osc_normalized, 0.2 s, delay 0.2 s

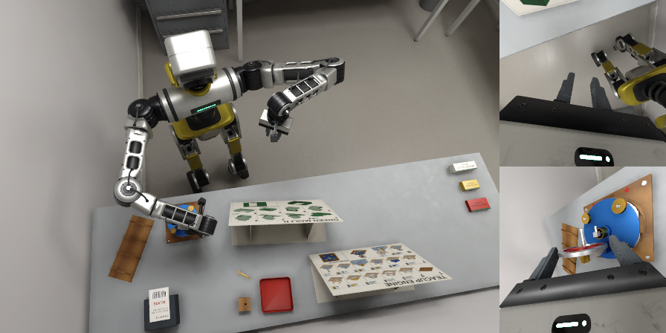R 405 -262 135, -47 -49 -73, 19 75 -63, 94. L 289 200 327, 0 0 -100, -71 -70 0, 31. Base. Camera 723 -109 1329, -33 16 -93, 41 91 2

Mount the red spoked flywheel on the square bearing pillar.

[-0.001, -0.002, -0.004, 0.075, -0.025, 0.000, -0.70, 0.000, 0.000, 0.000, 0.000, 0.000, 0.000, 0.44, 0.000, 0.000, 0.000]
